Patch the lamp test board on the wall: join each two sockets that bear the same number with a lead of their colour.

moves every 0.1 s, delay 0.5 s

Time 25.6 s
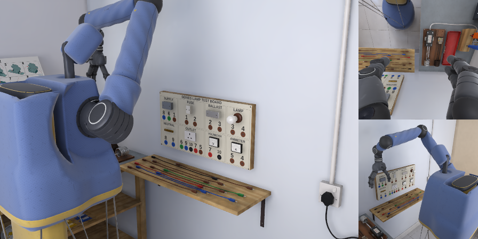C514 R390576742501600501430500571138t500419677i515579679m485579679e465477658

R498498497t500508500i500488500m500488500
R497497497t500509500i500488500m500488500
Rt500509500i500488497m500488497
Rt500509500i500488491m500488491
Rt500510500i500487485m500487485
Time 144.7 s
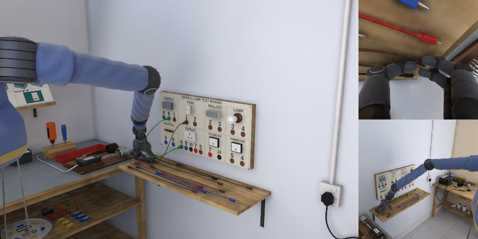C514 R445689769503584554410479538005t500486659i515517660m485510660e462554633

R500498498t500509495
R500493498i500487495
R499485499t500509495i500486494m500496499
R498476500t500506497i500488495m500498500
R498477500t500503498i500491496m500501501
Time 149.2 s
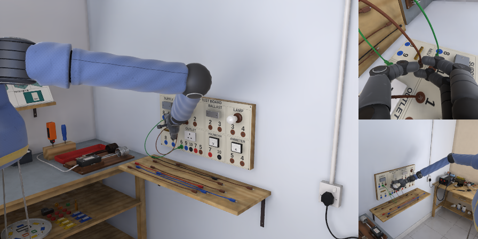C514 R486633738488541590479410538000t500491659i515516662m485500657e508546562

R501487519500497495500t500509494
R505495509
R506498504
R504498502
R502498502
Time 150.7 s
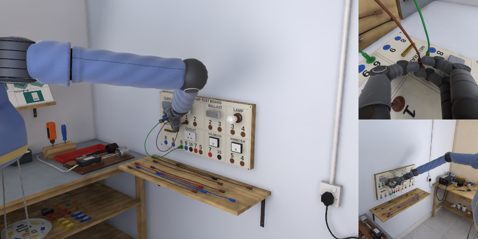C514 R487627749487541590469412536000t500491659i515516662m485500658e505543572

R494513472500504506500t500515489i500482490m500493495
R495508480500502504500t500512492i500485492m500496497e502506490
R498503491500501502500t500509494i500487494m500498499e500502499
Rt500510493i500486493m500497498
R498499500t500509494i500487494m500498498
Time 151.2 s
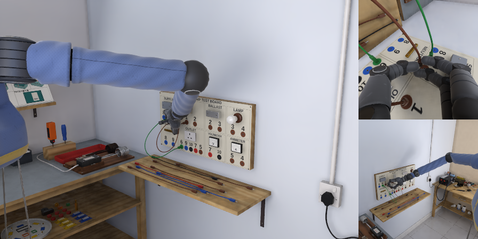C514 R487630745488542590474411537000t500491659i515516662m485500658e506544569

hold
hold
hold
hold
hold
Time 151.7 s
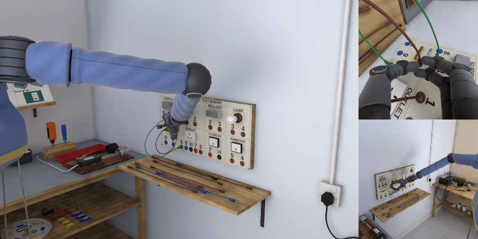C514 R486634738489541591480410538000t500490660i515515662m485500658e508546563

R495485516502504496500
R493474531504507492500
R496480527503506494500t500511492i500486492m500496497
R504492514t500513491i500484492m500494496
R506497505i500485492m500495497
R505498502t500509494i500487494m500497499e498500508
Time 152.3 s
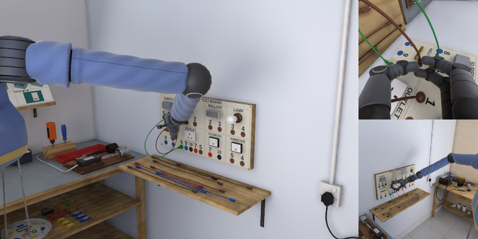C514 R486633738489541590480410538000t500490660i515515662m485501658e508546563

R503498502
R501498502m500497498
Rt500511492i500486493m500496497
Rt500513491i500485492m500495496
Rt500515490i500483491m500493496
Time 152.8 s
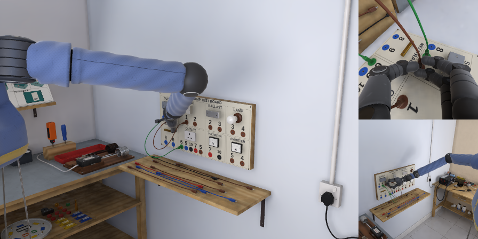C514 R486627749498538592476410537000t500490660i515515662m485501658e506546570

Rt500516489i500482490m500492495
R499497501t500518487i500480489m500491494
Rt500519486i500479488m500491493
R500497502t500520485i500478487m500490492
R502497503t500521484i500477487m500489492
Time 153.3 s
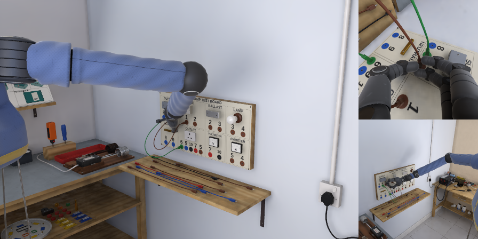C514 R487627749498538593476410536000t500490660i515515662m485501658e505545571

R504497505i500477486
R505497505
R506497506
R507497507
R505498506
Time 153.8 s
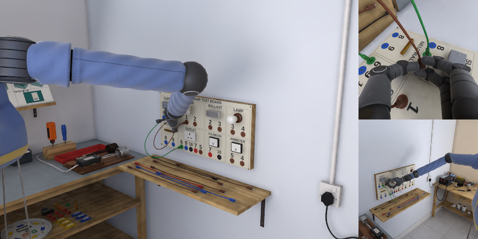C514 R488627750498538593476410536000t500491659i515516663m485500658e505545571

hold
hold
hold
hold
hold
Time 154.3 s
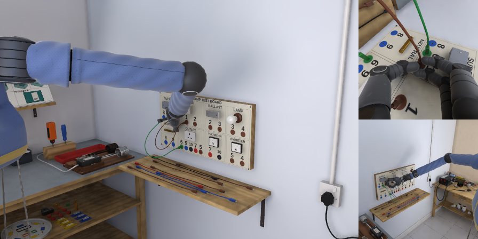C514 R489626751498538593476410536000t500491659i515516662m485499658e505546573

R501498501t500519486i500478488m500491493
R498498499t500508492i500487492m500502497
R498498497t500495498i500498497m500514502
R498497495t500489500i500503498m500516502
R499494489t500488501i500504499m500516504
R500491484t500492501i500504499
R502488480t500497500i500502499
R500487476i500501500m500502500e506493482
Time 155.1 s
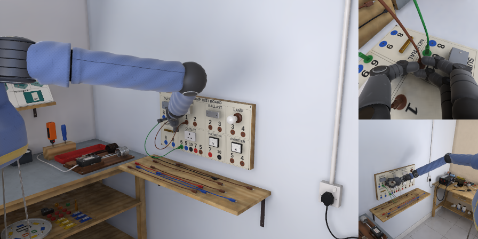C514 R489626751498538593476410536000t500491659i515516662m485501657e505546572

R487489468i500499500e507493476
R475492462499500499500e507494472
R473495461495505499500e506492475
R478496463491510499500t500501500e504490483
R489499459489513499500e504489482
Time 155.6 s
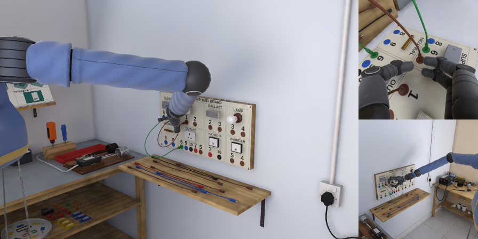C514 R490623744499538593476410536018t500479658i515520660m485519661e507544566

R502502454488513499500
R514506454488513499500
R522509457488513499500
R528513461488514499500
R531516466488514499500e501494498
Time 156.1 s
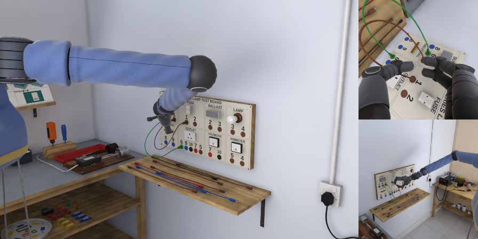C514 R481621725506544590478413544018t500479658i515519660m485519660e511538552

R534519469488514498500e501494504
R535520472487514498500e499498511
R536522474487514499500e499500515
R537524476488514499500e497502520
R537526479488514498500e496504526
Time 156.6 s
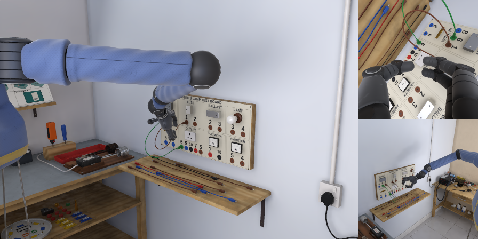C514 R492627699529562572493426567017t500480658i515519660m485519660e513534541

R537527482487515498500
R536529484487515499500
R535532485488514499500
R535532488488514498500e490513542
R534533490488514498500e486515549
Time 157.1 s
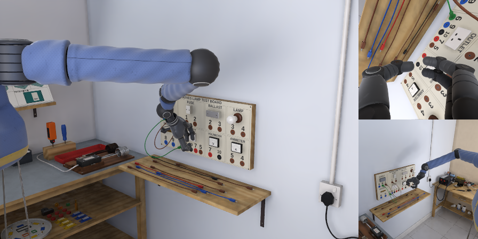C514 R513641685546575548509442581017t500480658i515519660m485519660e512533545

R529531494488514498500
R524527497488514498500
R516521500488514498500
R508515502489513498500
R502506502493509499500
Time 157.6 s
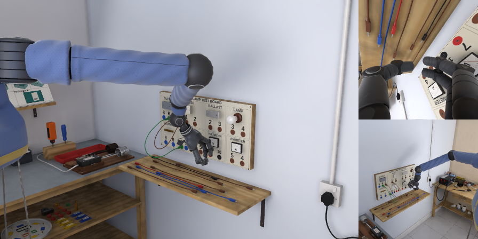C514 R534659677556581518530460587017t500480658i515519660m485519660e509538562

hold
hold
hold
hold
hold
